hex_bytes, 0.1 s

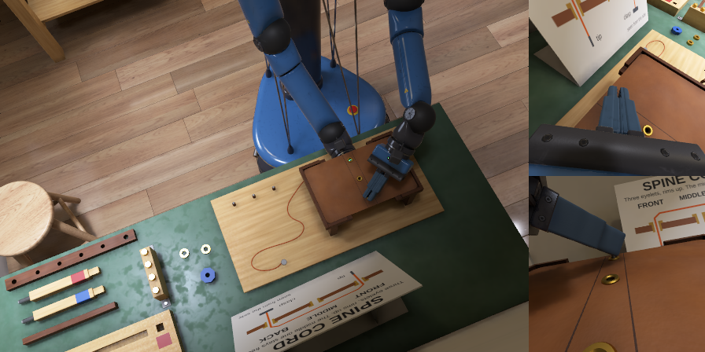R 134 1282 446, 36 -12 -93, -93 0 -36, 22. L 137 1238 440, -51 57 -64, -78 1 63, 3. Base. Camera 1375, -10 92 37, 99 10 0

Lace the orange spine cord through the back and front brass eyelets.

7FB800802800800800C3985C8037C6800800800F5B800800800
